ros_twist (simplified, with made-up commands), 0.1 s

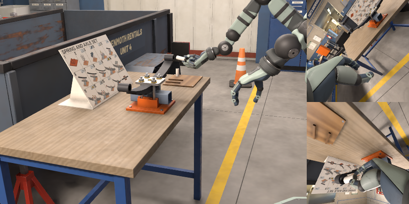R 635 -321 966, 92 -37 15, 33 49 -81, 6, tips 13 26 104, 13 52 105, 6 38 53, -8 36 47. L 433 380 999, 0 0 -100, -97 25 0, 40, tips 37 -22 103, 17 -75 105, 6 -75 107, -11 -74 102. Base. Camera 614 1465 1388, 10 -94 -34, -100 -9 -3

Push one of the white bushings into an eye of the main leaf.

right_twist: {linear: {x: 0.031, y: -0.008, z: -0.006}, angular: {x: 0.06, y: 0.06, z: 0.00}}
right_gripper: {position: 0.000}
right_thumb: {thumb_x: 0.000, thumb_y: 0.000, thumb_z: 0.000}
right_index: {index_x: 0.000, index_y: 0.000, index_z: 0.000}
right_middle: {middle_x: 0.000, middle_y: 0.000, middle_z: 0.000}
right_ring: {ring_x: 0.000, ring_y: 0.000, ring_z: 0.000}
left_twist: {linear: {x: 0.000, y: 0.000, z: 0.000}, angular: {x: 0.00, y: 0.00, z: 0.00}}
left_gripper: {position: 0.040}
left_thumb: {thumb_x: 0.000, thumb_y: 0.000, thumb_z: 0.000}
left_index: {index_x: 0.000, index_y: 0.000, index_z: 0.000}
left_middle: {middle_x: 0.000, middle_y: 0.000, middle_z: 0.000}
left_ring: {ring_x: 0.000, ring_y: 0.000, ring_z: 0.000}
cmd_vel: {linear: {x: 0.000, y: 0.000}, angular: {z: 0.00}}
